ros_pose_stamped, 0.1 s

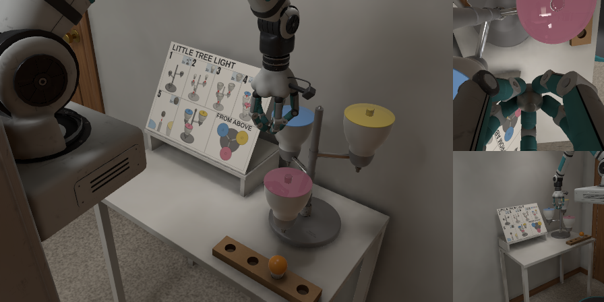R 584 -108 315, 0 0 -100, -40 92 0, 23, tips 0 -18 146, 19 -6 147, 12 17 146, -11 16 146, -17 -5 146. Base. Camera -235 -526 845, 69 46 -55, 56 -83 0
pose: {position: {x: 0.5838, y: -0.1081, z: 0.3149}, orientation: {x: -0.203, y: 0.979, z: -0.001, w: 0.002}}
gripper: {position: 0.0229}
thumb: {thumb_x: 0.0000, thumb_y: -0.0183, thumb_z: 0.1461}
index: {index_x: 0.0188, index_y: -0.0060, index_z: 0.1468}
middle: {middle_x: 0.0121, middle_y: 0.0166, middle_z: 0.1462}
ring: {ring_x: -0.0114, ring_y: 0.0159, ring_z: 0.1462}
little: {little_x: -0.0170, little_y: -0.0052, little_z: 0.1462}
base: {forward: 0.0000, left: 0.0000, turn_left: 0.000}

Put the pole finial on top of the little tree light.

pose: {position: {x: 0.5983, y: -0.1314, z: 0.3581}, orientation: {x: -0.296, y: 0.955, z: 0.000, w: -0.003}}
gripper: {position: 0.0083}
thumb: {thumb_x: 0.0000, thumb_y: -0.0108, thumb_z: 0.1424}
index: {index_x: 0.0060, index_y: -0.0022, index_z: 0.1400}
middle: {middle_x: 0.0041, middle_y: 0.0067, middle_z: 0.1403}
ring: {ring_x: -0.0037, ring_y: 0.0069, ring_z: 0.1404}
little: {little_x: -0.0053, little_y: -0.0014, little_z: 0.1396}
